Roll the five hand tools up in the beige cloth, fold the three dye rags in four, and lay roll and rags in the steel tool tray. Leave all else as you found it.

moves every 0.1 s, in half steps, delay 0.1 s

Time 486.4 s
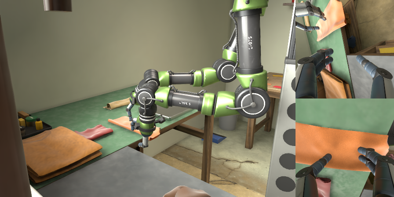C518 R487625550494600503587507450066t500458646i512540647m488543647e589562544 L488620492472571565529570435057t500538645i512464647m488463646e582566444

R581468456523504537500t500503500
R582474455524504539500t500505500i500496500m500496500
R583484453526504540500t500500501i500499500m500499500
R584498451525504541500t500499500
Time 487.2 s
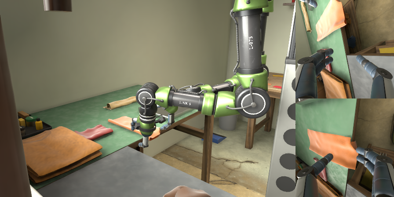C518 R512623535454583531570555455057t500462645i512536646m488537646e624567547 L488620492472571565529570435057t500538645i512464647m488463646e582566444

R557536459517502529500
R539524471512500521500
R523514484506500512500
hold
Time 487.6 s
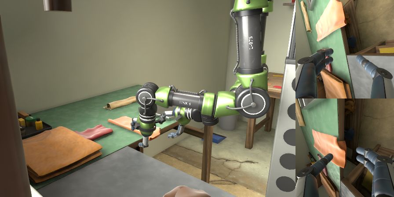C518 R521628528442571539559570460057t500462645i512537646m488537646e625567550 L488620492472571564529570435057t500538645i512464647m488463646e582566444

hold
hold
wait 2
R496502499500502500500
R487506501500504500500
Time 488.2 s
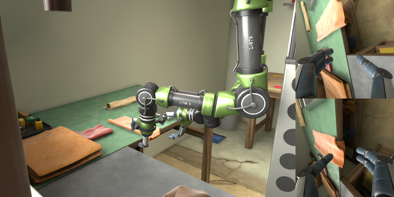C518 R522629528441570540558571461057t500462645i512537646m488537646e625567550 L488620492472571565529570435057t500538645i512464647m488463646e582566444

R473514501500508500500
R461522500500510500500
R450528499500512500500
R444532500500514500500
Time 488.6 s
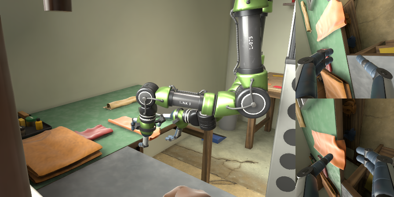C518 R517631528443570542557571458057t500462645i512537646m488537646e621567546 L488620492472571564529570435057t500538645i512464647m488463646e582566444

R441528505500512500500
R440524512
R445510523
R453498526
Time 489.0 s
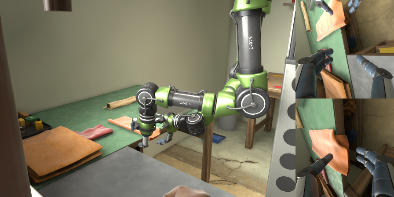C518 R507636529446570546554571455057t500462645i512537646m488537646e610566538 L488620492472571564529570435057t500538645i512464647m488463646e582566444

R468474522
R485460511
R497456505
R502466501
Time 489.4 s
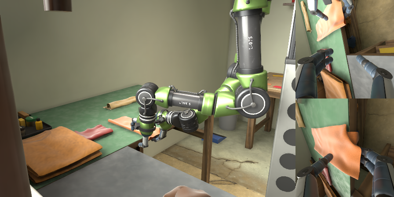C518 R501633532446571546554571455057t500462645i512537646m488537646e607566538 L488620492472571565529570435057t500538645i512464647m488463646e582566444

R502480501
hold
hold
hold
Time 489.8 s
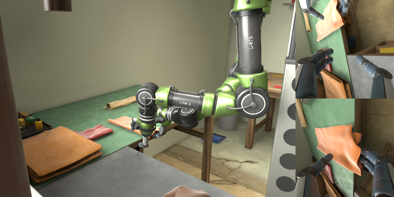C518 R501629532446571546554571455057t500462645i512537646m488537646e609566539 L488620492472571565529570435057t500538645i512464647m488463646e582566444

R504500498t500504500i500496500m500496500
R505502496t500505500i500495500m500495500
R505502496t500505500m500495500
R505502496t500505500i500495500m500495500
R505502496t500505500i500495500m500495500
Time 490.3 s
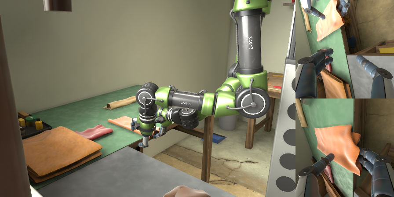C518 R502630532446571546554571455049t500466645i512533646m488533647e609566539 L488620492472571565529570435057t500538645i512464647m488463646e582566444

R506504495t500505500i500495500m500495500
R506504495t500505500i500495500m500495500
R506504495t500505500i500495500m500495500
R506504495t500505500i500495500m500495500
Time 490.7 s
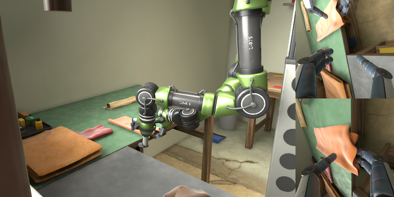C518 R502630531446571546554571455038t500472645i512527646m488527647e609566538 L488620492472571565529570435057t500538645i512464647m488463646e582566444

R505504496500502500500t500505500i500495500m500495500
R505504496t500505500i500495500m500495500
R505502496t500505500i500495500m500495500
R506502495t500505500i500495500m500495500
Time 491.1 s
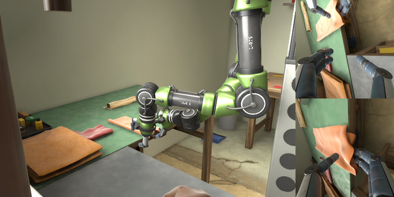C518 R503631531446571546554571454026t500478645i512522646m488522647e608566538 L488620492472571565529570435057t500538645i512464647m488463646e582566444

R506502495t500505500i500495500m500495500
R506504495t500505500i500495500m500495500
R505504496t500505500i500495500m500495500
R505504496t500505500i500495500m500495500
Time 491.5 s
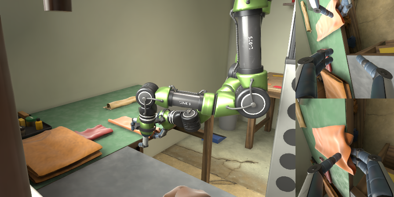C518 R504632530446571546554571454015t500484645i512516647m488516647e608566538 L488620492472571565529570435057t500538645i512464647m488463646e582566444

R505504496t500505500i500495500m500495500
Rt500505500i500495500m500495500
Rt500505500i500495500m500495500
Rt500505500i500495500m500495500
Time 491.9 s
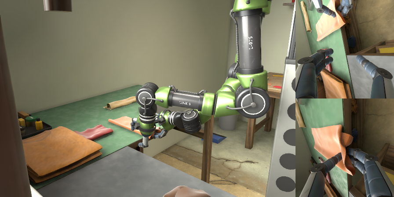C518 R504633529446571546554571454003t500490646i512511647m488510647e608566537 L488620492472571565529570435057t500538645i512464647m488463646e582566444

Rt500505500i500495500m500495500
Rt500506499i500494499m500494499
Rt500502499i500492499m500493499
Rt500504498i500496498m500497498
Rt500511495i500492496m500493496
Rt500511496m500494497
Rt500511496m500493497
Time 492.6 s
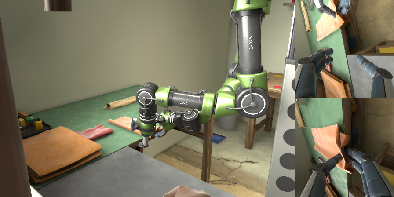C518 R504633529446570546554571454000t500492647i512507648m488507647e608566537 L488620492472571565529570435057t500538645i512464647m488463646e582566444

Rt500511495i500492496m500492497
Rt500512495i500491496
Rt500513494i500490496m500491496
Rt500514494m500490496
R502496501i500489495
R501490503498500499500t500515493i500488495m500489495
R495478507t500516493m500488495
R491462513498502499500t500515493m500489495
R483446518498502499500t500510495i500491496m500492497
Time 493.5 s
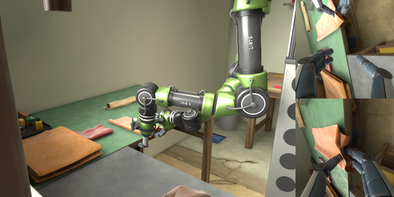C518 R504632529447571546554570454000t500493646i512507648m488506647e608566538 L488620492472571565529570435057t500538645i512464647m488463646e582566444

R480438522497502498500t500509496i500492497m500493497
R476438525493502495500t500510496m500492497
R471440531490502490500t500511495i500491496
R465444534486500485500t500512495i500490496m500491497
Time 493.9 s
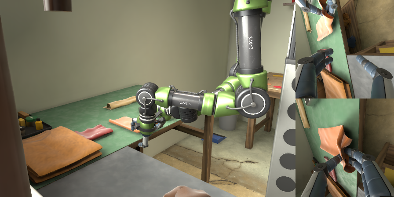C518 R501623533448573545555568452000t500493646i512507648m488506647e610566540 L488620492472571565529570435057t500538645i512464647m488463646e582566444

R460446538485500483500t500512494i500489495m500490496
R457450541484500481500t500513493m500489495
R456454543482500480500t500514493i500488495
R455462544482500480500t500515493m500488495
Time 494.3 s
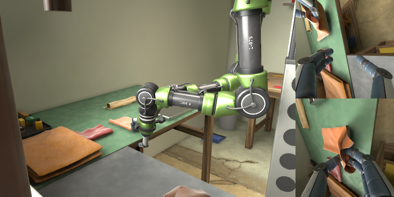C518 R494614538456581539560559446000t500494646i512507648m488506647e608566540 L488620492472571565529570435057t500538645i512464647m488463646e582566444

R453468543482500480500t500516492i500487494m500488494
R460478538484500481500m500487494
R468484529487500487500t500517491i500486493
R482490519492498490500
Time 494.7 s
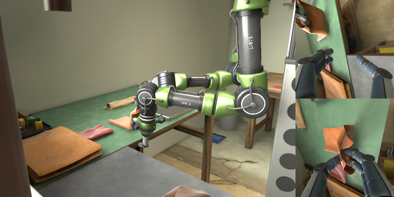C518 R487609545466589530566545441000t500494646i512507647m488506647e601565540 L488620492472571565529570435057t500538645i512464647m488463646e582566444

hold
hold
hold
hold
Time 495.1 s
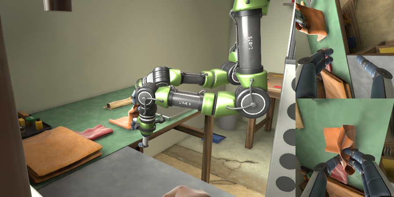C518 R485608548470592526569540440000t500494646i512506647m488506647e598564541 L488620492472571565529570435057t500538645i512464647m488463646e582566444

hold
R497500505497502498500
R490502510495502494500
R478502521489500488500
R467504531484500481500
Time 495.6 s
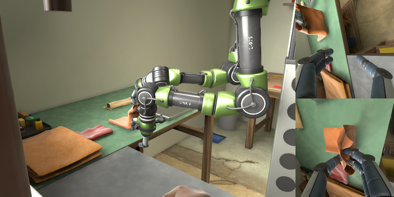C518 R484608548471592525569539439000t500494646i512506647m488506647e597564541 L488620492472571565529570435057t500538645i512464647m488463646e582566444

R457506541480500476500
R451508546477500474500
R448514547476500471500
R451520546474500470500
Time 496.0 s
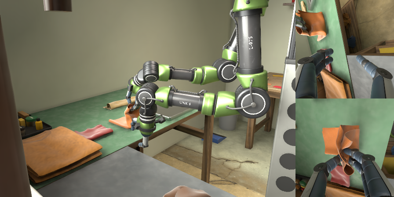C518 R478610554482597516573524436000t500494646i512506647m488506647e586561542 L488620492472571565529570435057t500538645i512464647m488463646e582566444

R455522544473500472500
R460524540477500474500
R470518530482500480500
R481512521487500487500
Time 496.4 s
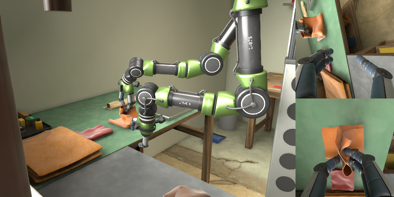C518 R470614561499600501575502434000t500494646i512506647m488506647e570553547 L488620492472571564529570435057t500538645i512464647m488463646e582566444

R492506512
R498500506497500498500
hold
hold
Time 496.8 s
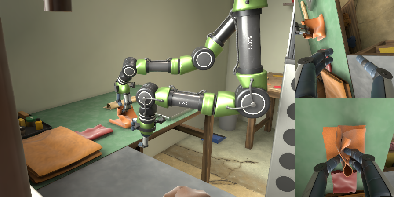C518 R467616564505600496575493434000t500494646i512506647m488506647e564548549 L488620492472571565529570435057t500538645i512464647m488463646e582566444

hold
hold
R499504502
R497508505498500499500
R490518510497500498500
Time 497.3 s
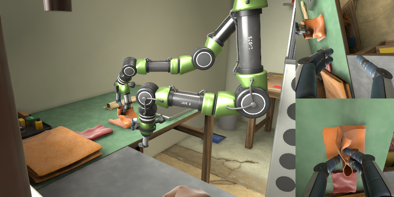C518 R467616564505600496575493434000t500494646i512506647m488506647e563548549 L488620492472571565529570435057t500538645i512464647m488463646e582566444

R485524514496500495500
R484532516
R485532514
R492528512498500499500
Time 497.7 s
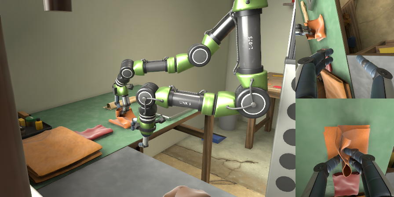C518 R465620565507600494575490434000t500494646i512506647m488506647e558544550 L488620492472571565529570435057t500538645i512464647m488463646e582566444

R494520508
R499510504
R501504503
hold
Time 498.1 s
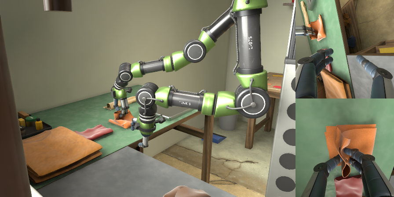C518 R463624567508599493574489434000t500494646i512506647m488506647e554540552 L488620492472571565529570435057t500538645i512464647m488463646e582566444

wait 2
Rt500516492i500487494
R502498501t500508495i500494496m500495496
R501496503t500492499i500509499m500509499
Rt500481500i500518500m500518500
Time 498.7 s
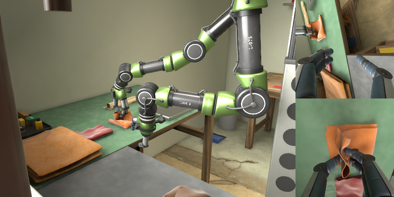C518 R463624567508599493575489434000t500494645i512507647m488506647e554539552 L488620492472571565529570435057t500538645i512464647m488463646e582566444

R501496503t500478500i500520500m500520500
R501496503t500485500i500514500
R499496502t500494500i500506500m500506500
R499496502500498500500
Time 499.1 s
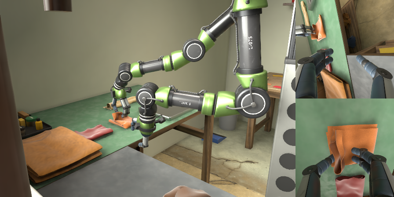C518 R463624568508599493575489434035t500473645i512526646m488525646e553539552 L488620492472571565529570435057t500538645i512464647m488463646e582566444

hold
hold
hold
hold
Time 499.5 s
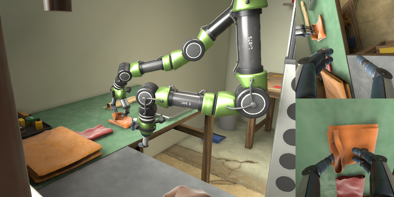C518 R462624568508599493575489435036t500472645i512526647m488526646e553538552 L488620492472571565529570435057t500538645i512464647m488463646e582566444

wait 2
R501496503501500503500t500496500i500504500m500505500
R499496504t500487500i500513500m500513500
R498494506502502504500t500486500i500514500m500514500
R497490508504502505500
R497486508505502506500
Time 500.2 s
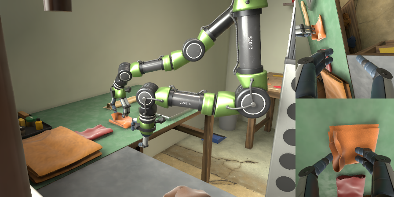C518 R462623568507600494575490435056t500463646i512536647m488536647e553539552 L488620492472571565529570435057t500538645i512464647m488463646e582566444

R499484509505500506500
R501480506504500505500
R501478506504500505500m500501500
R502478504504500505500
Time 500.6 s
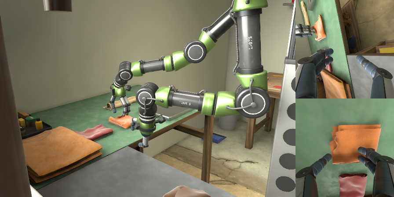C518 R461621570504600496575495434065t500458645i512540647m488540646e555541552 L488620492472571565529570435057t500538645i512464647m488463646e582566444

R502478504504500505500
R502478504504500505500
R502480504504500505500
R503484502
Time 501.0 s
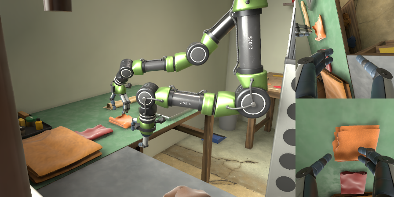C518 R461618571501600498575498434065t500458645i512541647m488541646e558543551 L488620492472571565529570435057t500538645i512464647m488463646e582566444

R502488501
R502492501502500501500
hold
R503498499
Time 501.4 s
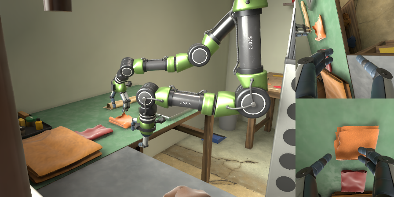C518 R461616571500600500575500434065t500458645i512541647m488541646e559544551 L488620492472571565529570435057t500538645i512464647m488463646e582566444

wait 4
R502496501
Re499508502 Le500510500
Re500520500 Le500520500
Re503532499 Le500530500
